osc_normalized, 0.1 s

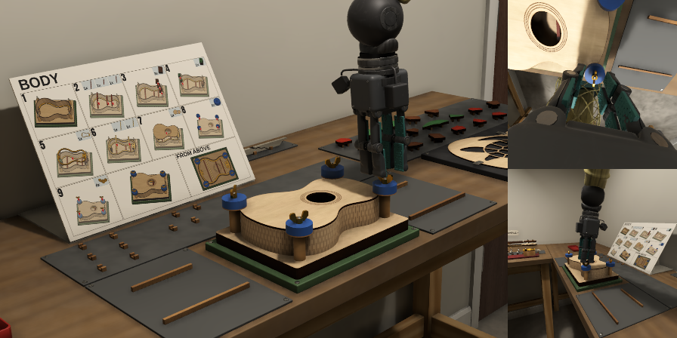R 491 -187 1010, -10 4 -99, -34 -94 0, 34. Base. Camera -67 938 1437, 56 -76 -33, -82 -58 -4

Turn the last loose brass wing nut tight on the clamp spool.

[-0.004, -0.002, -0.022, -0.018, -0.038, 0.000, 0.39, 0.000, 0.000, 0.000]
